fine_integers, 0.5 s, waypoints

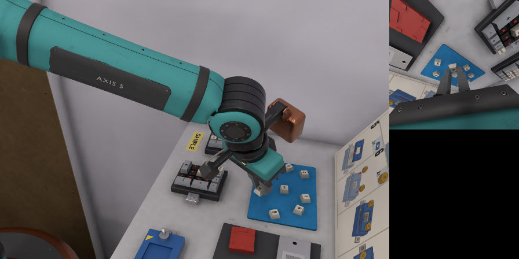R 733 46 58, 28 24 -93, -65 76 0, 15. Camera 623 -497 566, -4 82 -57, 100 3 -1
73270,4631,5779,-9574,26097,1885,1541

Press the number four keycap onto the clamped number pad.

71864,5800,7884,-4869,27189,976,1191
